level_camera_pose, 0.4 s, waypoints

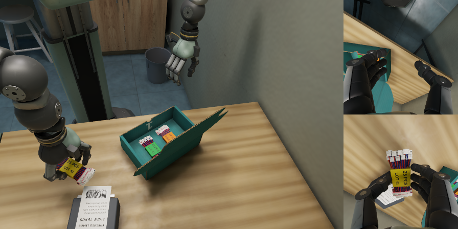R -225 582 275, -1 100 -1, 44 1 90, 38, tips 0 -28 145, 23 29 147, 0 28 146, -23 29 146. L 89 562 644, -2 98 -19, 77 14 63, 60, tips 0 40 145, 23 -38 146, 0 -38 147, -23 -38 146. Base. Camera 1515, 7 77 63, 100 -9 0
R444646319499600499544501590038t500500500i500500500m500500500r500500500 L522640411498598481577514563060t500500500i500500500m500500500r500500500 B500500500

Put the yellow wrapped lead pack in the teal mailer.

R466645330500600499499501600023t500509497i500494499m500496499r500494499 L522640411498598481577514562060
